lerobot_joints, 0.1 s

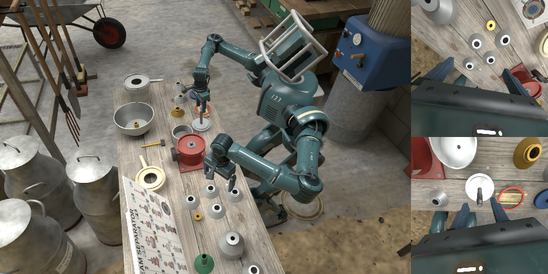R joints 99 54 -94 120 -83 90 -129, 386 -204 862, -1 1 -100, 25 -97 -1, 48. L joints 105 61 -90 104 -80 100 -101, 442 300 933, 2 0 -100, 57 -82 1, 110. Torso joints 262. Base. Camera 654 885 1854, -18 -65 -74, -97 25 1
{"right_j1.pos": 99.3, "right_j2.pos": 54.5, "right_j3.pos": -94.2, "right_j4.pos": 120.0, "right_j5.pos": -83.1, "right_j6.pos": 90.1, "right_j7.pos": -129.3, "right_grip.pos": 44, "left_j1.pos": 105.2, "left_j2.pos": 60.8, "left_j3.pos": -90.2, "left_j4.pos": 103.7, "left_j5.pos": -80.1, "left_j6.pos": 100.1, "left_j7.pos": -101.1, "left_grip.pos": 100, "t1.pos": 261.6, "forward.pos": 0.0, "left.pos": 0.0, "turn_left.pos": 0.0}

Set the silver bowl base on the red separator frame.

{"right_j1.pos": 96.6, "right_j2.pos": 54.7, "right_j3.pos": -97.3, "right_j4.pos": 120.5, "right_j5.pos": -87.0, "right_j6.pos": 86.4, "right_j7.pos": -129.3, "right_grip.pos": 28, "left_j1.pos": 105.1, "left_j2.pos": 60.8, "left_j3.pos": -90.3, "left_j4.pos": 103.8, "left_j5.pos": -80.2, "left_j6.pos": 100.0, "left_j7.pos": -101.1, "left_grip.pos": 100, "t1.pos": 262.2, "forward.pos": 0.0, "left.pos": 0.2, "turn_left.pos": 0.0}
